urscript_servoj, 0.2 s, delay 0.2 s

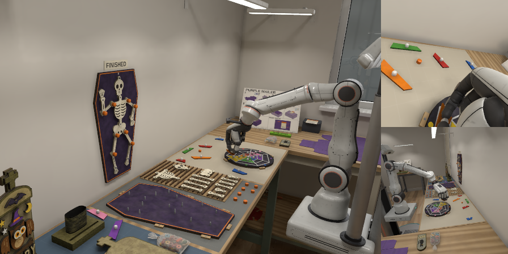R joints -2 -5 120 -49 48 53, 576 -54 51, 1 2 -100, 75 -66 -1, 0, tips 25 52 154, 26 81 156, 9 63 89, -14 61 80, -32 60 73. Torso joints 306. Base. Camera -105 1407 641, 52 -81 -28, -83 -56 5
servoj([-0.0275, -0.0840, 2.0950, -0.8494, 0.8363, 0.9321])
rq_move(255)
set_thumb([0.025, 0.052, 0.154])
set_index([0.026, 0.081, 0.156])
set_middle([0.009, 0.063, 0.089])
set_ring([-0.014, 0.061, 0.080])
set_little([-0.032, 0.060, 0.073])
set_torso([0.306])
set_base([0.000, 0.000, 0.0000])

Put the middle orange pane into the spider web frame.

servoj([-0.0023, 0.0582, 1.9535, -1.0607, 1.2002, 1.2725])
rq_move(254)
set_thumb([0.024, 0.056, 0.153])
set_index([0.027, 0.077, 0.155])
set_ring([-0.014, 0.061, 0.079])
set_little([-0.031, 0.060, 0.073])
